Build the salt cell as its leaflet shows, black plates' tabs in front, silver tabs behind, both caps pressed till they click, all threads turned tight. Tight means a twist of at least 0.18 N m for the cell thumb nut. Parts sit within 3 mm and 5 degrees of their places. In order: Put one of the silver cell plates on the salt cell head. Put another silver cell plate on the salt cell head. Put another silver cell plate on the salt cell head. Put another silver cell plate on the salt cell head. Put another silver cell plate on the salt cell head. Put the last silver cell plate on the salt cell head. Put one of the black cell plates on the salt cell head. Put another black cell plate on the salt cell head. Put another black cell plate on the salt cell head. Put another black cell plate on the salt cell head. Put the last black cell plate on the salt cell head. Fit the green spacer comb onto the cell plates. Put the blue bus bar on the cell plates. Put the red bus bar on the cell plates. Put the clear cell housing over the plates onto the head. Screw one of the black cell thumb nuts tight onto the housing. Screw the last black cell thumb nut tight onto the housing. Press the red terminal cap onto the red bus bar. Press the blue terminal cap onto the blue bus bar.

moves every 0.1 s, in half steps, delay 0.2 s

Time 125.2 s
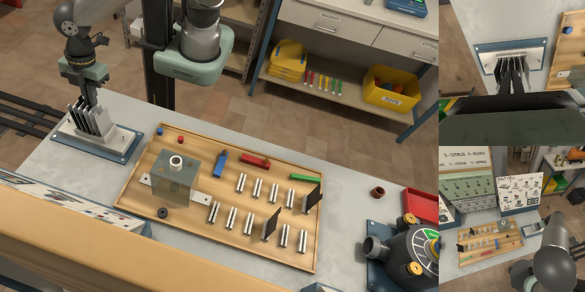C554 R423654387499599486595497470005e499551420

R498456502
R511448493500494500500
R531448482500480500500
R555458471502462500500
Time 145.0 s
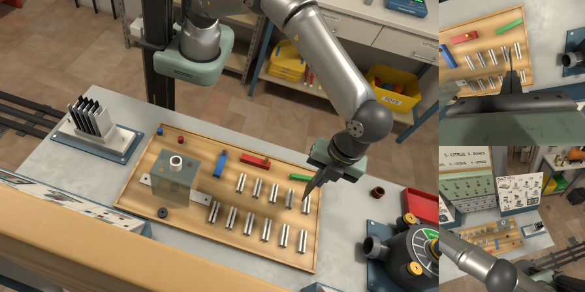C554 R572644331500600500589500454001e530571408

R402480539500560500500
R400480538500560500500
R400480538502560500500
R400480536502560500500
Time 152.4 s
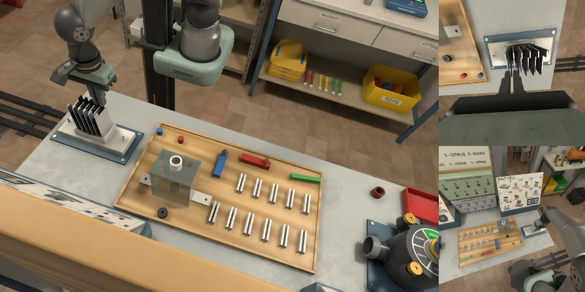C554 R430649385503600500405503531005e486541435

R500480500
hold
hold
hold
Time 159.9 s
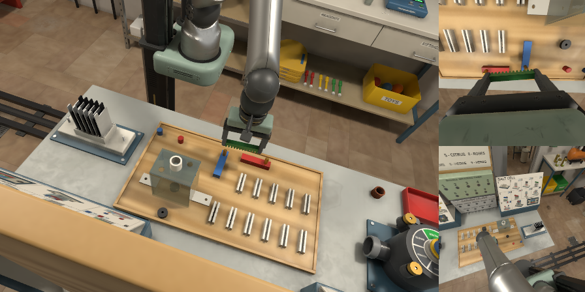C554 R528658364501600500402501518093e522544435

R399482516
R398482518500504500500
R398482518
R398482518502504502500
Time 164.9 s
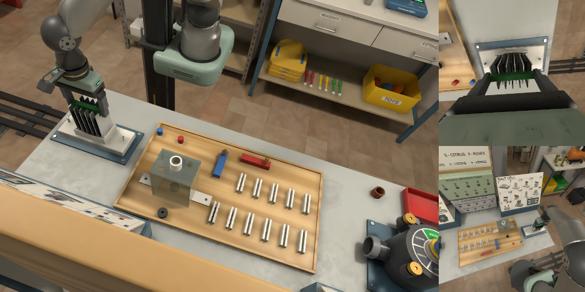C554 R422654382501600500405501530093e481546429

hold
R500494500
R500480500
R502464500
R504452499500502500500
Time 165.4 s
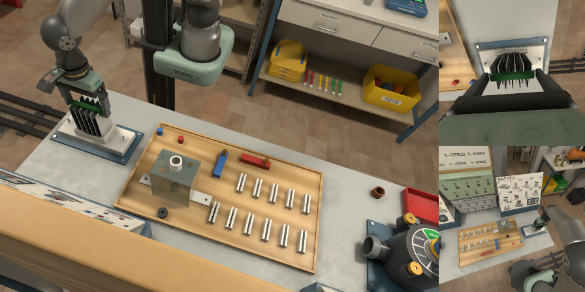C554 R422654382501600500405501530104e482545429

R527452494500512500500
R564464487500530500500
R591482483500542500500
R602500478502548500500
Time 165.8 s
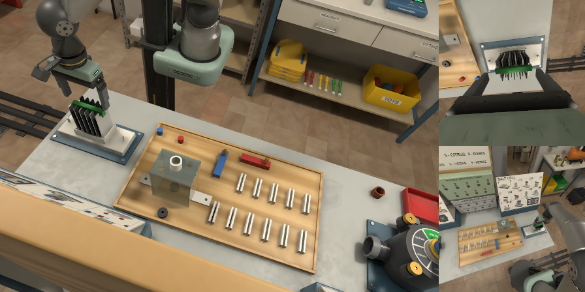C554 R425644382501600500406501534104e485542434

R604510478502550500500
R606514477500550500500
R606514479500550500500
R606514479500548500500
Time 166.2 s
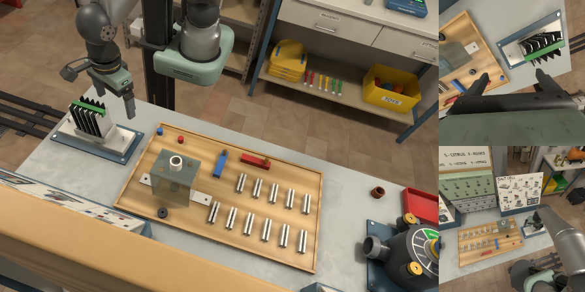C554 R447643377500600500424500565104e496539438

R606514477500550500500
R606516479500550498500
R608516479500550498500
R606514479498550500500
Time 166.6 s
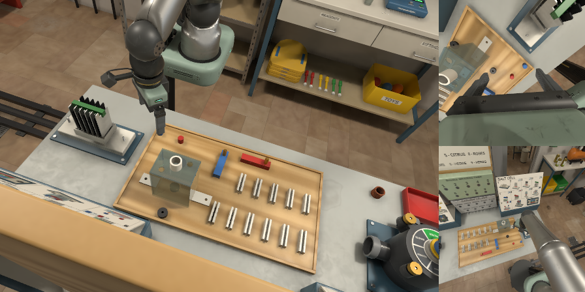C554 R470646372499600500454500589104e506539439

R606514477498550500500
R606516477500550500500
R600522478500546498500
R594532481500542498500
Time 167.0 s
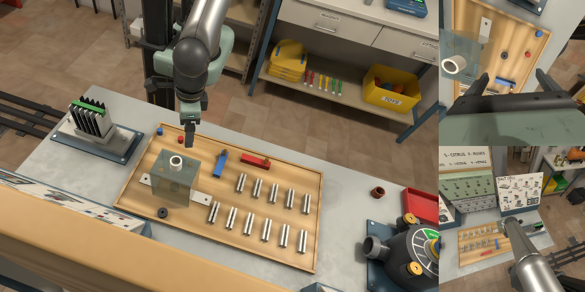C554 R494650367500600500490500600104e518541439

R575546484500536500500
R554560487498526500500
R533562493498516498500
R514554498
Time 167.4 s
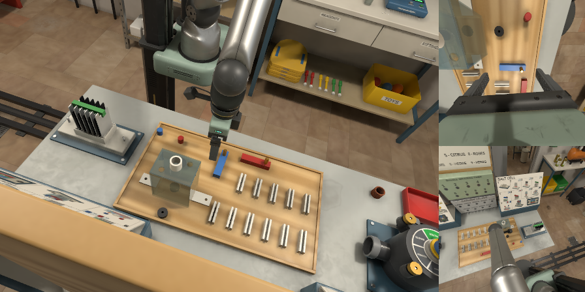C554 R514657363500600501523500597104e531548436

R504536501500502500500
R500518500
R502506500
hold
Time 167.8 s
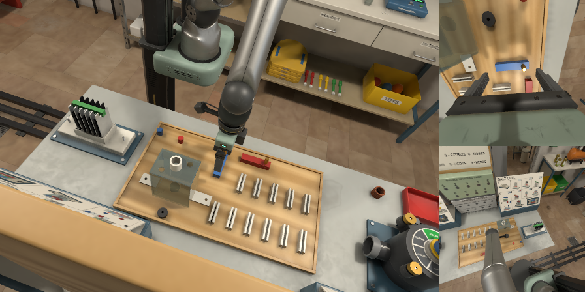C554 R519669362500600500531500595104e535553430

R500500500
hold
hold
R500510500500500500506
R500522500
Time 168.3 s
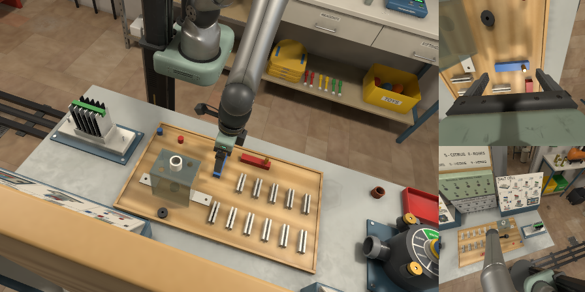C554 R519669362500600500530500595104e536553430

R498532502
R498536502
R500538500
R500536500
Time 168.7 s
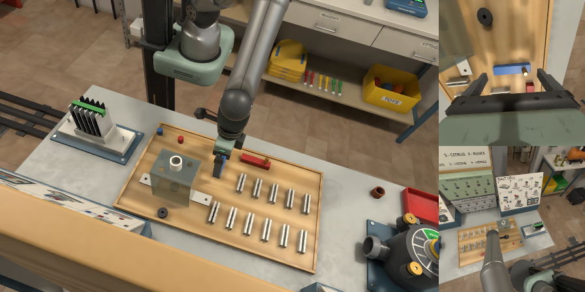C554 R519675362500600500531500595110e536555428

R500530500
R500524502
R500512500
hold
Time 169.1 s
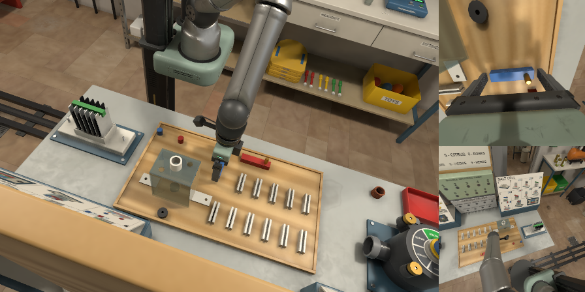C554 R519682362500600500530500595110e537559424

R500500500
hold
R500500500500500500460
R500500500500500500460
R500500500500500500460
R500500500500500500490
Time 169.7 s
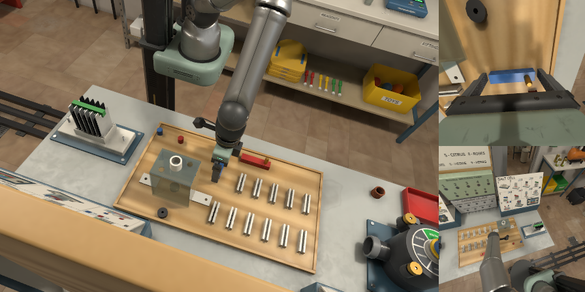C554 R519683362500600500530500595096e537560423

R500498500500500500490
R500486500500500500490
R500470500
R500442500
R498418502500498500500
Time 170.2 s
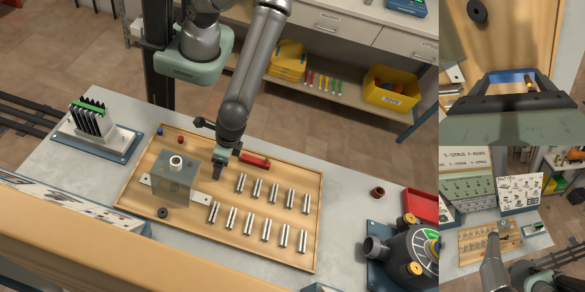C554 R519682362500600500530500595093e537559423

R488404502500494500500
R471402504500488500500
R444416508502476500500
R420436511502464500500
